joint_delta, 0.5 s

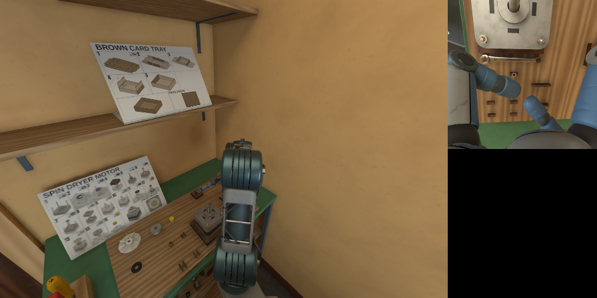R joints -4 33 9 110 -23 63 13, 543 -81 133, 3 19 -98, 93 -37 -4, 12, tips 0 -16 128, 124 0 139, 0 16 128, -124 0 138. Torso joints 580. Base. Camera 24 129 728, 80 -33 -50, -38 -93 0

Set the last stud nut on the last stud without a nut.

R468449592529729397403499t500500500i500500500m500500500r500500500 B500500500
